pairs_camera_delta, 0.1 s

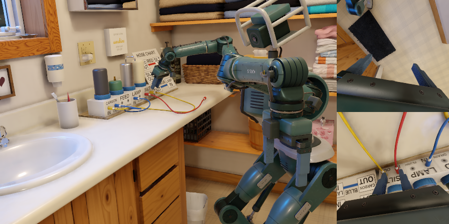R -75 -145 1854, -37 77 51, -57 25 -78, 32. L 250 122 715, 5 96 26, 25 24 -94, 110. Base. Camera 442, -5 -96 -26

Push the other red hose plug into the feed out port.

R: position x=+31 y=-10 z=-8 rotation rx=+0.5 ry=+8.3 rz=+1.8 | L: position x=+0 y=+0 z=+0 | base forward=+0 left=+0 turn_left=+0.0
